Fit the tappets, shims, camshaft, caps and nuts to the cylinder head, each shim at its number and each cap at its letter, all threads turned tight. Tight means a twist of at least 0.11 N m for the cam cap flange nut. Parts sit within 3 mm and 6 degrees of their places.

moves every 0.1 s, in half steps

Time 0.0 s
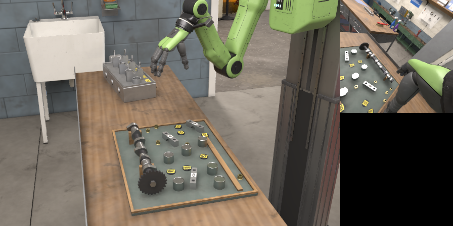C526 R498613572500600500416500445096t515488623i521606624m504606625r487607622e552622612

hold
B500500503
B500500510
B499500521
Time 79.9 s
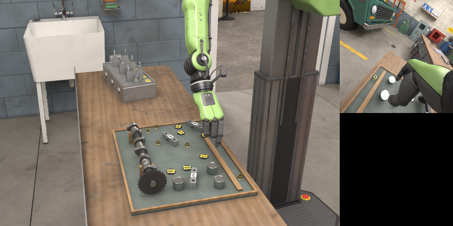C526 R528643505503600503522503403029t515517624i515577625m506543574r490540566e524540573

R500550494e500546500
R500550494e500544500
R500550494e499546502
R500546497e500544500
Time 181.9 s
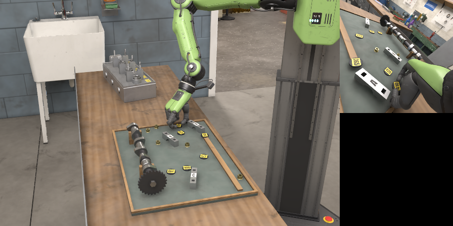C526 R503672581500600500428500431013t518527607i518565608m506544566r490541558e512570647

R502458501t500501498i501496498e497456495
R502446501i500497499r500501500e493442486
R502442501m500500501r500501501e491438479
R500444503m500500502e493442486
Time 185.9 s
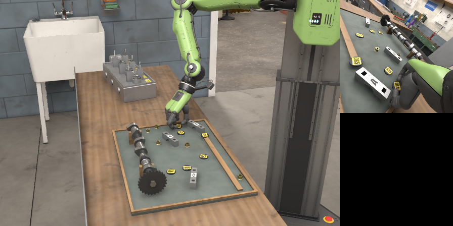C526 R503673581500600500428500431014t517526606i517565608m506544567r490542559e512571648

Rt500500501i500499500
Rt500498501i500501500
Rt499496500i500503499
Rt499495500i499505500
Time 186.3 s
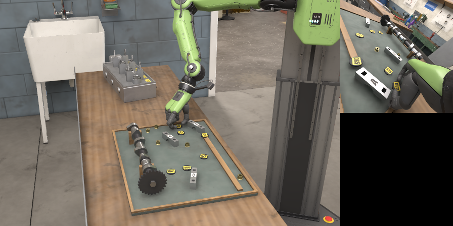C526 R503673581500600500428500431016t517524607i517566608m506544567r490542559e512571648

Rt499495500i499508500m500500504r500499503
Rm500500505r500499505
Rm500500506r500499505
Rr500499504
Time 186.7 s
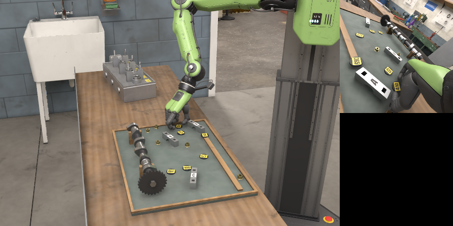C526 R503673581500600500428500431025t516519607i516574608m506544572r490541564e512571648

hold
Rm500500501r500500501
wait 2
R500500500500502500500
R500496500502506501500
R500488503500514503500
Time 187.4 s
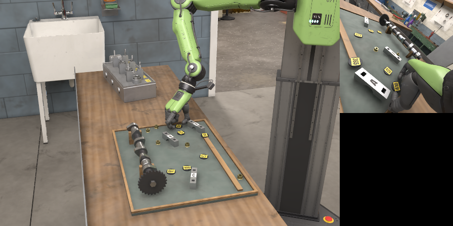C526 R503673581500600500426500433025t516519607i516574608m506544574r490540566e511570647

R502478501500524506500t500501500
R503472503499528507500
R504474501498526506500
R503478500498520506500
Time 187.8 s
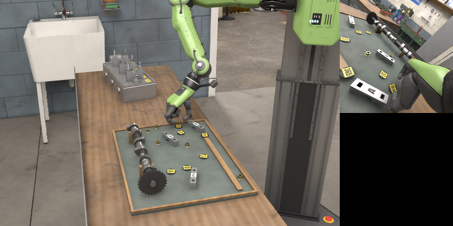C526 R503667581495600499415495448024t516520607i516574608m506544574r490540566e508564638

R503486500499512504500
Re498496487
Re502506507
Re502508513
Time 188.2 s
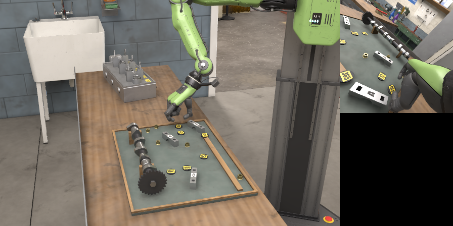C526 R504666581494600499413494451024t516520607i516574608m506544574r490540566e507560633

Re501508511
Re502508513
Re502508513
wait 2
R500502500e500502500
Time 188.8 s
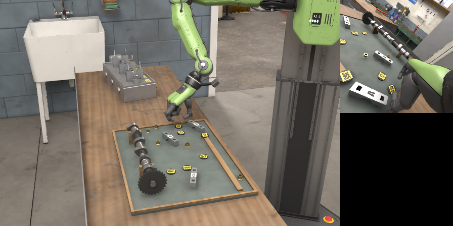C526 R504666581494600499413494451024t516520607i516574608m506544574r490540566e507560632

Re500502500
hold
hold
R500508500501494496500
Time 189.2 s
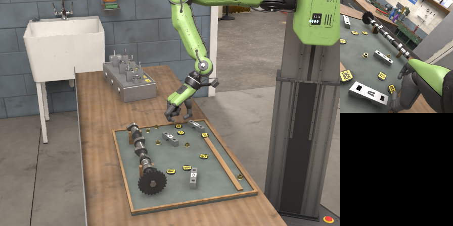C526 R504667581494600499413494450024t516520607i516574608m506544574r490540566e507561632

R500516500502486494500
R499518502504484493500
R499518502501482493500
R500520500500478494500
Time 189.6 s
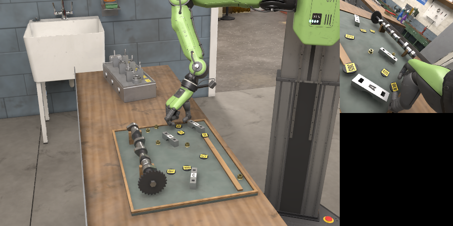C526 R504670581499600501419499442024t516520607i516574608m506544574r490540566e508564639

R503522500500476497500
R502514501498484499500
R500506500499494502500
hold
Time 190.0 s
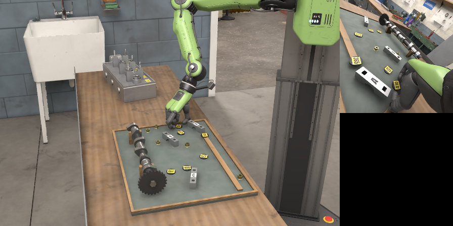C526 R504673582500600500426500432024t516520607i516574608m506544574r490540566e512571648

R501500498500500500500
hold
Rt501504500i501496500
R500500500t501505500i501495500
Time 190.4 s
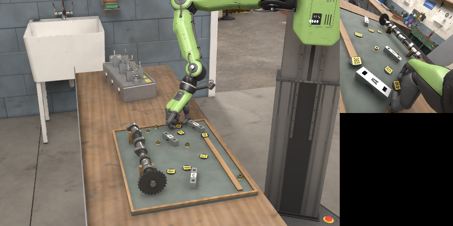C526 R504673581500600500426500432022t517522607i517572608m506544574r490540566e512571648

Ri501495500
Rt500503500i500495500
Ri500495500
Rt500502499i500495500
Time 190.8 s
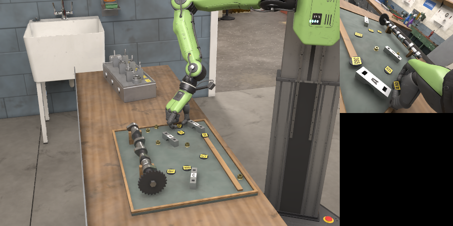C526 R504673581500600500426500433015t517525607i517566608m506544574r490540566e512571648

Rt500503499i500495500
Rt501504500i501495500
Rt500501499i500498499
Rt500503498i501496497m500500498r500500499
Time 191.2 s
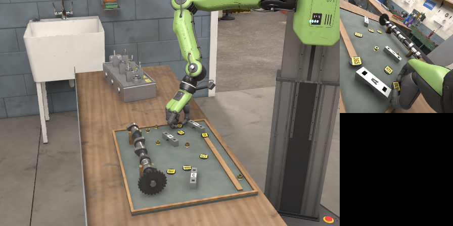C526 R504673581500600500426500432014t517525607i518564608m506544574r490540566e512571648

Rt500506497i501494496m500500497r500500497
Rm500500497
Rm500500497r500500497
Rm500500497r500500497
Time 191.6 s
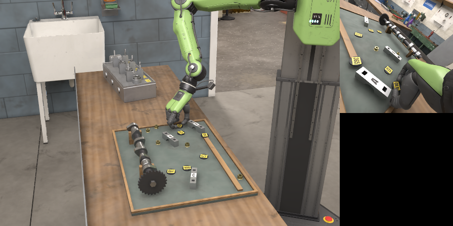C526 R504673581500600500426500433013t518526607i517565608m506544571r490540563e512571648

Rm500500497
Rm500500497r500500497
hold
Rm500500497r500501497
R500494500e502494501
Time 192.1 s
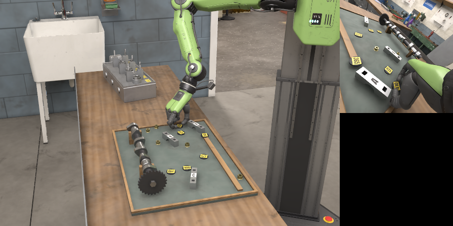C526 R504673581500600500426500433013t518527607i517565608m506544566r490541558e512571648

R500480500e502482501
R500464500m500501498r500501498e502466501
R501452498e497450495
R502444501e490438481
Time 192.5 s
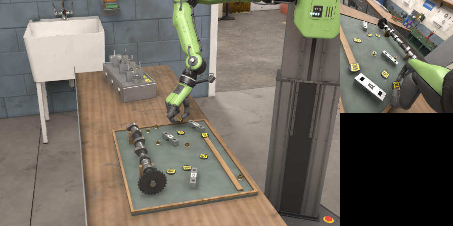C526 R504667581500600500426500433014t518527607i517565608m506545564r490542556e511564647

R502442501e491438479
R500446503e495446488
R499450504e500454500
R499452504e502456501
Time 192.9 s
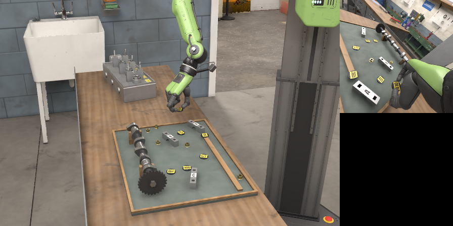C526 R504655581500600501426500433014t518527607i517565608m506545563r490542556e510552645

R500450503e502456501
R500450503e500454500
R500450503e498454499
R500452503e502456501
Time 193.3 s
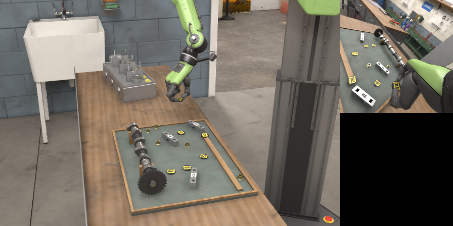C526 R504645581500600501426500433014t518527607i517565608m506545563r490542556e510542645

R500460503e508470518
R500474503e512486523
R500488503e507496514
Re502500501
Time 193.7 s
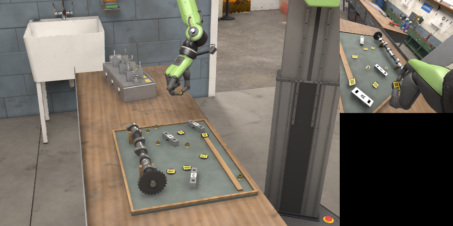C526 R504640582500600500426500433014t518527607i517565608m506545563r490542556e512538648

hold
hold
hold
R500500500
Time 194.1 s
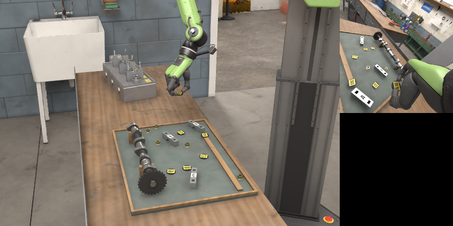C526 R504640581500600500426500432014t518527607i517565608m506545563r490542556e512538648

R490502502502498501500
R467504508505496507500
R436504513512492513500
R406502517517488517500
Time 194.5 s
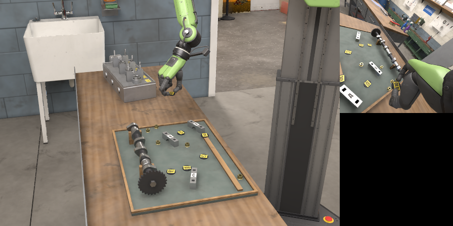C526 R494641584494600505429499429014t518527607i517565608m506545563r490542556e511536646

R385494517520484523500
R375486516522484524500
R375476511522482524500
R387468503519484521500
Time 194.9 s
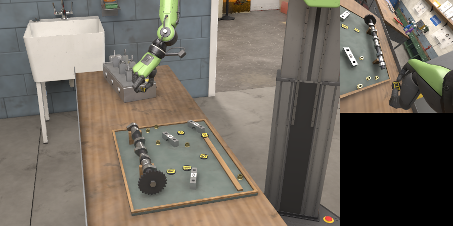C526 R470638587478596517438500422014t518527607i517565608m506545563r490542556e507529635

R406466499514486520500
R434472496511490515500
R466482497506494508500
R489492498
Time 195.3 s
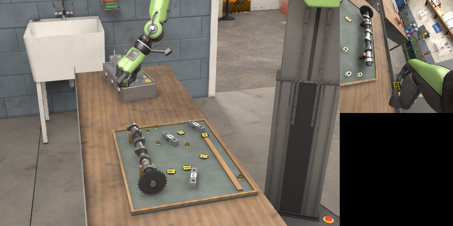C526 R455632587467592523444500417014t518527607i517565608m506545563r490542556e506525629

hold
hold
B499500498
R500500500t498505497m500500499r500501500 B496500488
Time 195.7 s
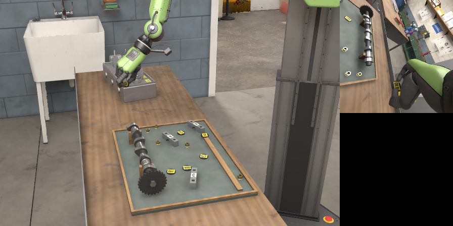C526 R455632587467592523444500417014t518527607i517565608m506545563r490542556e506525629

B491500471
R500500506 B485501453
R501498511499500502500 B481501440
B479501434
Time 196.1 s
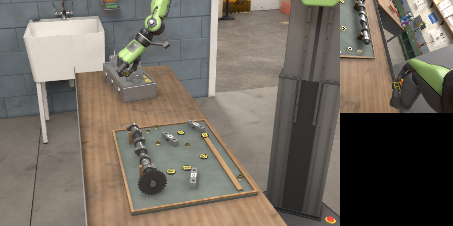C526 R453632615470591527434500425014t516527607i517565608m507545562r490543556e510525650

R502498504 B479501435
B481501441
B485501453
B490500469
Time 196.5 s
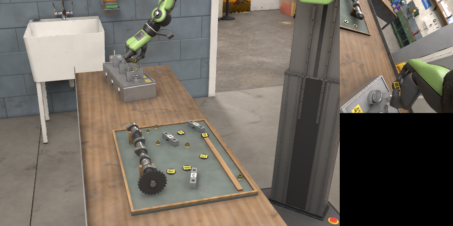C526 R458632657475592531422500438014t516527607i517565608m507545562r490543556e520526680

R500502494 B495500487
R498502493
hold
hold
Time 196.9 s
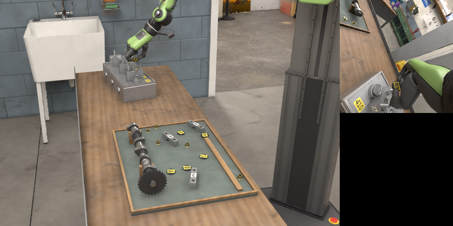C526 R459632659475591532421500439014t516527607i517565608m507545562r490543556e521526684

hold
hold
hold
R502498501500500503500
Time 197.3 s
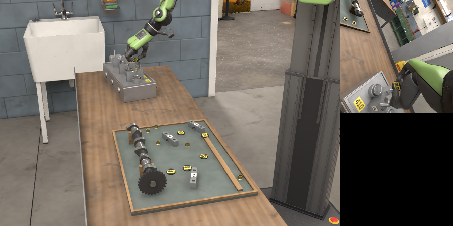C526 R459632659475591532421500439014t516527607i517565608m507545562r490543556e521526683

R503496503503502508500
R506494505504502511500
R506494505502502507500t501505497i501493497
hold
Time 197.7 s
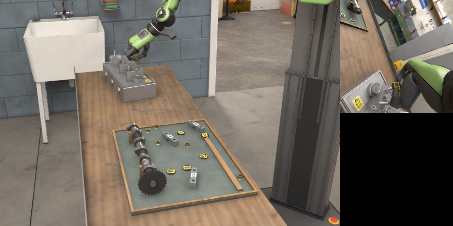C526 R460631660470589534420496440014t517527607i517565608m507545562r490543556e523528688

hold
hold
hold
R500500500
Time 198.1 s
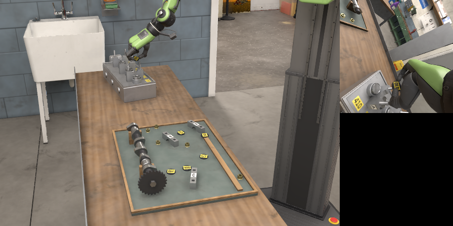C526 R459631660470589534420496440014t517527607i517565608m507545562r490543556e523527687

R502504501e502508504
R500516500e502522504
R500534500e500534500
R498548499502500501500e495538493
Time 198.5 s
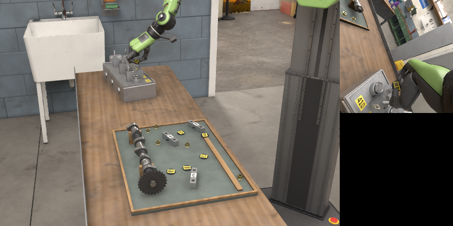C526 R460636661470589534420496440014t517527607i517565608m507545562r490543556e523531688

R498556499e493540486
R500556497e494540489
R498552499e498544499
R498542499e506552511
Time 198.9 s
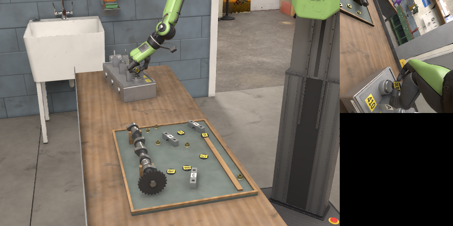C526 R460646660471589535420497440014t517527607i517565608m507545562r490543556e523541686

R498526499e507538514
R500508500499500502500
hold
hold
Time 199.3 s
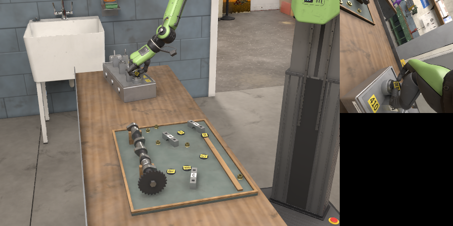C526 R459648660470589534420496440014t517527607i517565608m507545562r490543556e524546688

hold
R501500498
R500504500498500496500
R501506498497498492500
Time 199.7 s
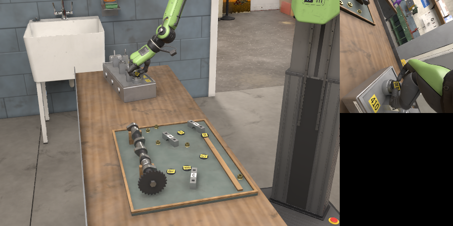C526 R459649660471590533420497440014t517527607i517565608m507545562r490543556e523545688

R500506497498498490500
R500506497499500492500
hold
hold
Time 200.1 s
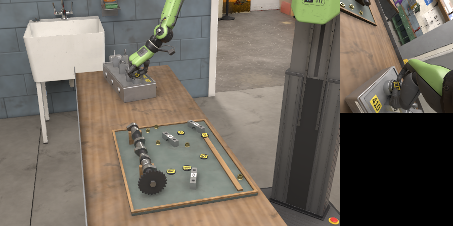C526 R459650660475591532420500439014t517527607i517565608m507545562r490543556e521543684

hold
R504500498
R503500497
Rt500503498i501495498
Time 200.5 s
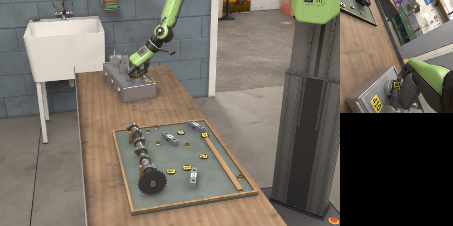C526 R460650660475591532420500439014t517527607i517565608m507545562r490543556e521543683

Rt500501499i500498499
Rt500499500i500501500
Rt500497500i500502500
Rt500496500i500504500
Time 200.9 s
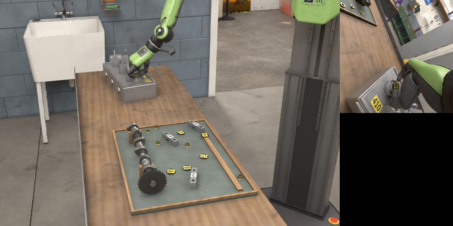C526 R460650660475591532420500439016t517525607i517567608m507545562r490543556e521543683

Rt499496500i499506500m500499503r500499503
Rm500499506r500499505
Rt500499500r500499505
Rm500500506r500499506
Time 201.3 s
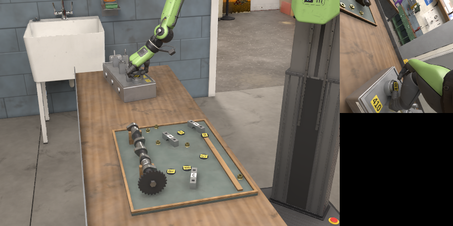C526 R460650660475591532420500439021t516522607i517572608m506544568r490542561e521543683

Rm500500506r500499505
Rm500500505r500499504
hold
Rr500499501
R501498498m500500501
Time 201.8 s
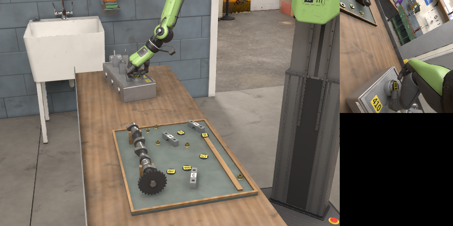C526 R460650660475591532420500439021t517522607i517572608m506544574r490540566e521543683

R501490498e502492504
R500474500e502476504
R502456501e503464508
R503446500e505460512
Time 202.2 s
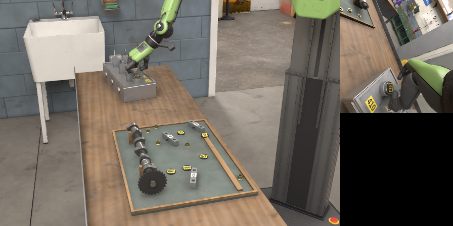C526 R460644659475591532421499439021t517522607i517572608m506544574r490540566e521539684

R503442500e505458512
R502444501e503458508
R502450501e500456500
R503464500e494456489
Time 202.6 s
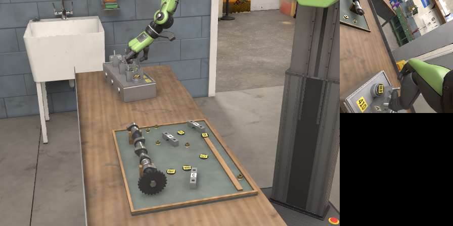C526 R459635659474591532421499439021t517522607i517572608m506544574r490540566e522529685

R503484500
hold
hold
hold
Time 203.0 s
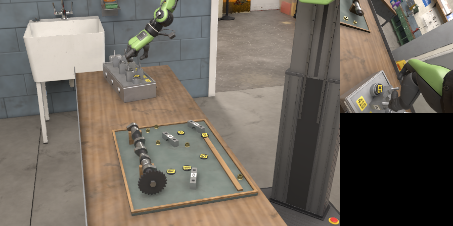C526 R460633660475591532420500440021t517522607i517572608m506544574r490540566e521526683

hold
B500500501
B501500508
B503500520
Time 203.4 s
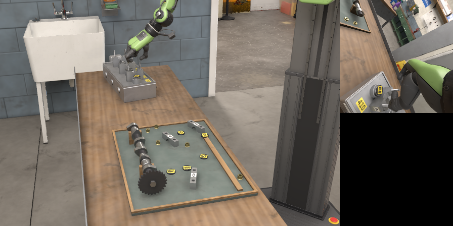C526 R460633658475591532421500439021t517522607i517572608m506544574r490540566e521526682

R500498497500498500500 B505500534
B507500545
R500500494 B508500555
R501500496 B509501564
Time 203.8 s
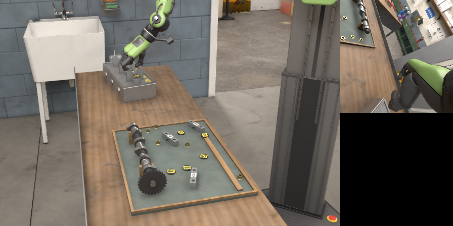C526 R457633628471591528431500427021t517522607i517572608m506544574r490540566e515526666

B510501571
R503498497 B511501575
B512501578
B512501579
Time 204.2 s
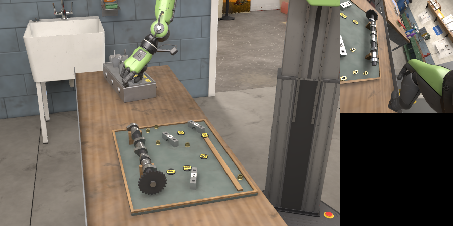C526 R460633589466591522446500416021t517522607i517572608m506544574r490540566e510526633

B511501578
B510501575
R502498501 B510501569
B509501561
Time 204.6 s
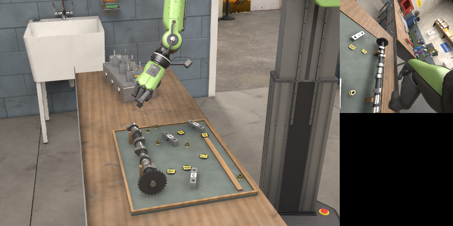C526 R475633541461591513469500405021t517522607i517572608m506544574r490540566e512526599

B508501552
R499500502 B506500541
B505500529
R499500504 B503500517
